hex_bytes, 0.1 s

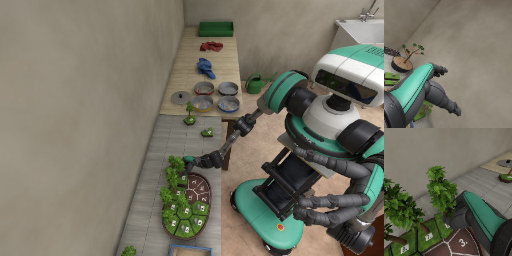R -102 892 497, -57 74 -37, -53 2 85, 0, tips 15 37 124, 16 58 126, 6 45 63, -10 42 56, -22 42 51. L 176 320 167, -95 2 32, 32 13 94, 96, tips 15 12 123, 21 -106 124, 4 -106 125, -13 -107 122, -28 -104 102. Base. Camera 1001, -4 74 67, 100 5 0

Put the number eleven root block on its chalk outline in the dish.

7EB80481C800800800FFF800800800800800800800800800800800800800800800800800800800800800000800800800800800800800800800800800800800800800800800800
